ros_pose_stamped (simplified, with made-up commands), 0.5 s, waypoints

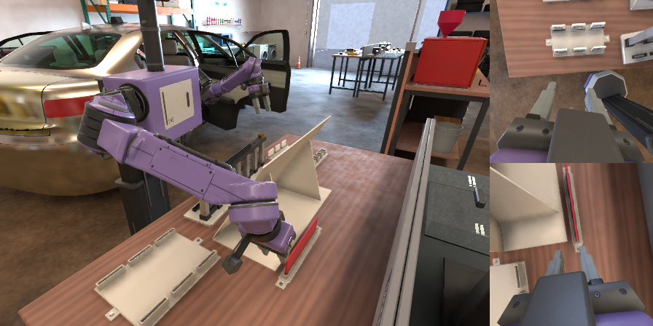R 618 -406 106, 10 45 -89, 98 -21 0, 31. L 336 397 182, 31 -15 -94, -47 -88 -1, 56. Base. Camera 711 -830 537, -32 83 -45, 93 36 -1
right_pose: {position: {x: 0.6178, y: -0.4062, z: 0.1065}, orientation: {x: -0.756, y: -0.610, z: -0.184, w: 0.148}}
right_gripper: {position: 0.0315}
left_pose: {position: {x: 0.3359, y: 0.3971, z: 0.1824}, orientation: {x: 0.956, y: -0.237, z: 0.171, w: 0.039}}
left_gripper: {position: 0.0562}
base: {forward: 0.0000, left: 0.0000, turn_left: 0.000}

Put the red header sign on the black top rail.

right_pose: {position: {x: 0.6370, y: -0.3856, z: 0.0942}, orientation: {x: -0.755, y: -0.604, z: -0.203, w: 0.158}}
left_pose: {position: {x: 0.3356, y: 0.3971, z: 0.1825}, orientation: {x: 0.955, y: -0.238, z: 0.171, w: 0.039}}
